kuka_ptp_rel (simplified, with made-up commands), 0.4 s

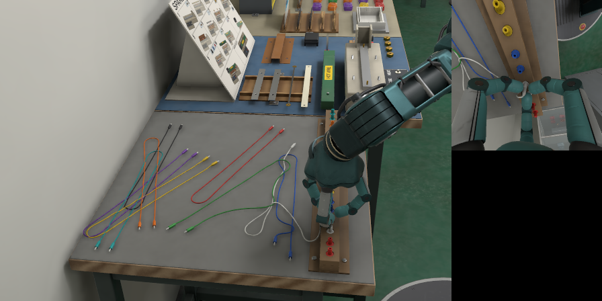R joints -46 12 70 -40 -85 -84, 380 206 38, 0 0 -100, -69 72 0, 11, tips 0 -16 136, 11 6 134, -12 7 135. Torso joints 832. Base. Camera 411 978 677, 16 -83 -54, -99 -16 -6

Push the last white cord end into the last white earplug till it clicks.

PTP_REL {A1 -0.25, A2 -1.17, A3 6.85, A4 -0.15, A5 -4.91, A6 -2.45}
GRIP(23.7)
SET_thumb({thumb_x 0.0, thumb_y -0.1, thumb_z -0.7})
SET_index({index_x 0.7, index_y 0.3, index_z -0.1})
SET_middle({middle_x -1.0, middle_y 0.0, middle_z -0.1})
